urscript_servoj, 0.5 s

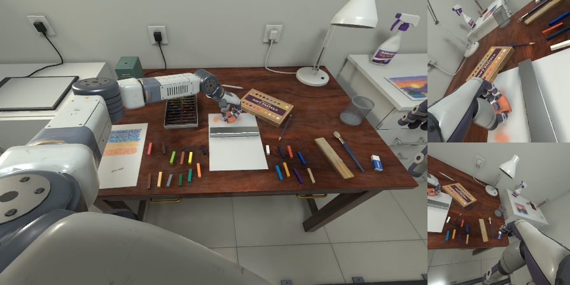R joints 111 53 -80 129 -99 94 -105, 449 -168 1080, 0 0 -100, 100 0 0, 96, tips 15 -12 123, 21 106 124, 4 106 125, -13 107 122, -28 104 102. L joints 70 46 -84 73 86 -41 -13, 668 252 769, 1 0 -100, -81 59 -1, 19, tips 15 -25 125, 21 -70 126, 5 -49 122, -12 -69 122, -17 -32 72. Torso joints 619. Base. Camera 117 36 1325, 55 30 -78, 47 -88 0
servoj([1.9306, 0.9324, -1.3946, 2.2577, -1.7356, 1.6346, -1.8368]) # right
rq_move(0) # right
set_thumb([0.015, -0.012, 0.123]) # right
set_index([0.021, 0.106, 0.124]) # right
set_middle([0.004, 0.106, 0.125]) # right
set_ring([-0.013, 0.107, 0.122]) # right
set_little([-0.028, 0.104, 0.102]) # right
servoj([1.2147, 0.7976, -1.4611, 1.2750, 1.5094, -0.7172, -0.2215]) # left
rq_move(203) # left
set_thumb([0.015, -0.025, 0.125]) # left
set_index([0.021, -0.070, 0.126]) # left
set_middle([0.005, -0.049, 0.122]) # left
set_ring([-0.012, -0.069, 0.122]) # left
set_little([-0.017, -0.032, 0.072]) # left
set_torso([0.619])
set_base([0.000, 0.000, 0.0000])

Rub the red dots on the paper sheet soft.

servoj([1.9303, 0.9308, -1.3952, 2.2559, -1.7363, 1.6349, -1.8371]) # right
servoj([1.2126, 0.7524, -1.4468, 1.2109, 1.5245, -0.7297, -0.2515]) # left
rq_move(208) # left
set_thumb([0.015, -0.027, 0.124]) # left
set_index([0.021, -0.068, 0.126]) # left
set_middle([0.004, -0.052, 0.123]) # left
set_ring([-0.012, -0.068, 0.122]) # left
set_little([-0.017, -0.033, 0.072]) # left
set_base([0.000, 0.000, 0.0001])
